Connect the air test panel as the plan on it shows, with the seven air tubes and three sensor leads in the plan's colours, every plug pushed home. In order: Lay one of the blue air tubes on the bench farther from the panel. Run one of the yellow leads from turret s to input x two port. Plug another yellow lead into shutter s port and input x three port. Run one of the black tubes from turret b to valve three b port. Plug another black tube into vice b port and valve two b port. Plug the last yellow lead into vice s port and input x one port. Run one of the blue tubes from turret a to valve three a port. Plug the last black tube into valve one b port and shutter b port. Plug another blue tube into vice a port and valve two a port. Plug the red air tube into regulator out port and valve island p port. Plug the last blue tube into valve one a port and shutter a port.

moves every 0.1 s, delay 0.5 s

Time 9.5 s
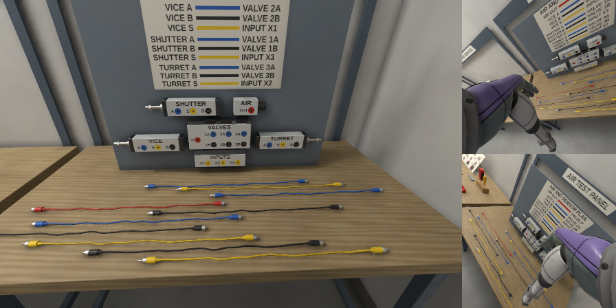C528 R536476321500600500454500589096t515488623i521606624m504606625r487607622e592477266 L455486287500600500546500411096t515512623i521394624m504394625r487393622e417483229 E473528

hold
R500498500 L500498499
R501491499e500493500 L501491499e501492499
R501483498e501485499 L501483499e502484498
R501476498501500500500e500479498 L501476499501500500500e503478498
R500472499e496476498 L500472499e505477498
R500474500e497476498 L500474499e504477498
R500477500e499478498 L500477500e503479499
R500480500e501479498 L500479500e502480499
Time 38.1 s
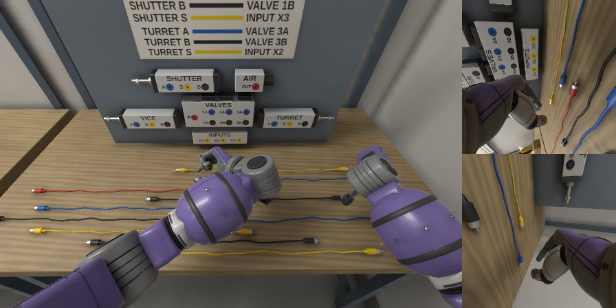C545 R609613346583556505494499600009t515530624i515564625m507544573r490540566e596591247 L479613344417556502498500400009t515470624i515435626m506456574r490460566e459590274 E500545

R493521507500499500500 L494521507500501500500
R497518502 L498518502
R500510500 L500510500
L501504499
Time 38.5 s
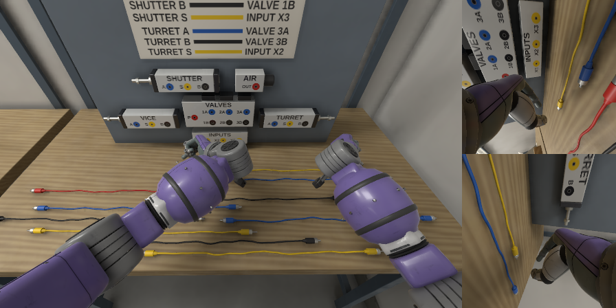C545 R596615359583556508491499600008t515530624i515564625m507543574r490540566e584592260 L466615358417556503497500400009t515470624i515435626m506456574r490460566e453586279 E500545

R500500500
hold
R500501499
R501506499 L500505500
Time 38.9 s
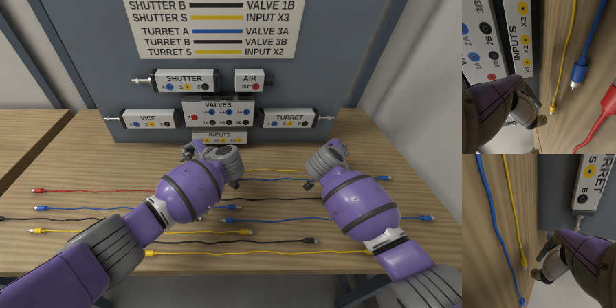C545 R594623362583556509490499600008t515530624i515564625m507543574r490540566e579593263 L464623361417556503496500400009t515470624i515435626m506456574r490460566e453586279 E500545

R501510500500501500500 L499510501
R500513500 L500512501
R499513500500501500500 L500512501500499500500
R500512499 L500510500
R500508500 L500507500
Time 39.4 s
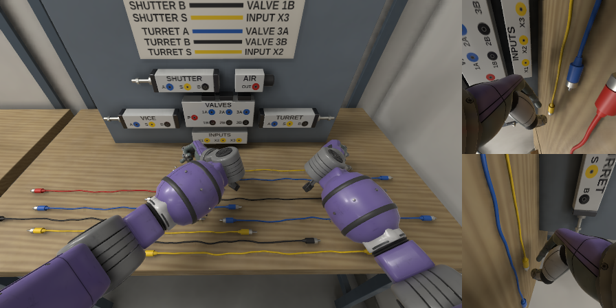C545 R594623362582556509490499600008t515530624i515564625m507543574r490540566e579593263 L464623361417556504496501400009t515470624i515435626m506456574r490460566e453586279 E500545

L500504500
hold
Rt501499501
Lt501500500
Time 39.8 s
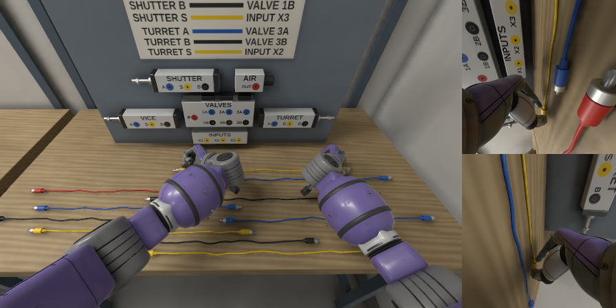C545 R594628362583556508492499600008t515530624i515564625m507543574r490540566e578594263 L464628361417556503497500400009t515470624i515435626m506456574r490460566e455587278 E500545

Rt501501500i500498500 Lt501497500i501505500
R501501500t501505500i500496500 Lt501495500i501507500
Ri500495500 Li501507500
Ri501495500 Lt500495500i501508499
Rt501505500i501494500 Lt500495500i501508499
Ri501493500 Lt500497499i501506498
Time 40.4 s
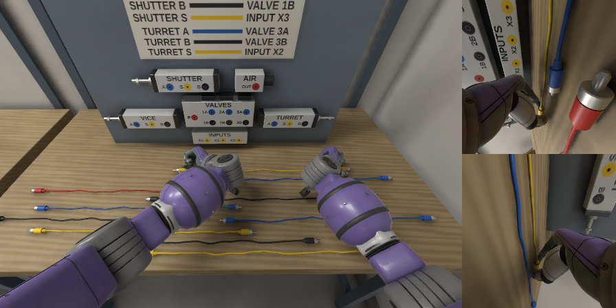C545 R594630362583556508492499600009t514530624i515564625m507543574r490540566e577594263 L464630361417556503497501400009t514470624i515436626m506456574r490460566e456587278 E500545

Rt501500500i501495499 Lt501491497i502511496m500500498r500500498
Rt501506498i501492497 Lt502486495i503516494m500500497r500500497
Rt501512496i502487495m500500497r500500497 Lt502484495i503517494m500500497
Rt502516494i503484494 Lt502485495i503518494m500500497r500500497
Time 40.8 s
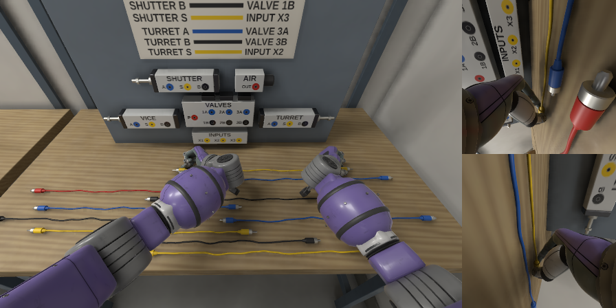C545 R594630362583556508492499600003t514534624i515561626m507543574r490540566e577594263 L464630361417556503497501400002t515466625i515441627m506456574r490460566e456587278 E500545

Rm500500497r500500497 Lm500500497r500500497
Rt502515495i503484494m500500497r500500497 Lm500500497
Ri503483494m500500497 Lm500500497r500499497
Rm500500497r500500497
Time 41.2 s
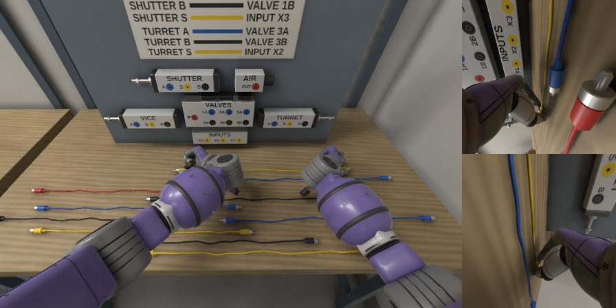C545 R594630362583556508492499600002t515534625i516559626m507543574r490540566e577594263 L464630361417556503497501400001t515465624i516442626m506456573r490460564e456587278 E500545

Lm500500497r500499497
R500501499m500500497r500501497 L500500499
R500495496500498501500 L501494496500503500500m500500497r500499498
R499487493500495501500 L501486494500505499500t502487496i503515495m500500497
R499477490501493500500t502512496i502486495m500501497r500501499 L501477491501507499500t501491497i501510496m500499498r500499499
